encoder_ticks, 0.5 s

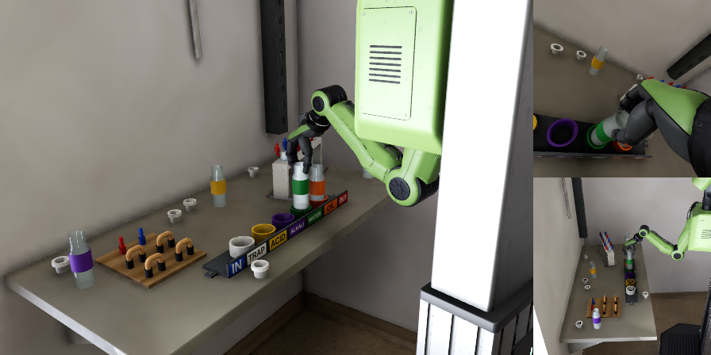R joints 14 5 115 -92 9, 523 -190 937, 0 1 -100, 99 -14 0, 28, tips 16 25 124, 24 69 125, 6 68 125, -10 44 55. Torso joints 756. Base. Camera -380 658 1344, 74 -59 -33, -64 -77 -4
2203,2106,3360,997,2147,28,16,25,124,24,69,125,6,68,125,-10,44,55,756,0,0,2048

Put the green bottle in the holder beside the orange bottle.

2172,2105,3320,1067,2152,14,18,46,118,22,57,122,6,58,121,-10,44,55,756,0,0,2048
